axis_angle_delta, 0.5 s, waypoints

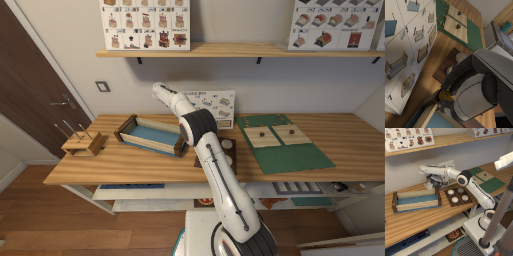R 684 199 1010, 1 -1 -100, -10 -99 1, 19, tips 21 46 176, 33 87 178, 9 86 178, -14 61 79, -31 60 72. Base. Head 0 44. Camera 25 158 1614, 72 0 -70, 0 -100 0

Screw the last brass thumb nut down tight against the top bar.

position: 0.1 0.1 0.2; rotation: 0.01 0.00 -1.00 17.9; gripper: 2.2; thumb: 0.0 -0.2 0.0; index: 0.0 0.2 0.0; middle: 0.0 0.1 0.0; ring: 0.0 0.0 0.0; little: 0.1 -0.1 0.0
base: 0.0 0.0 0.0
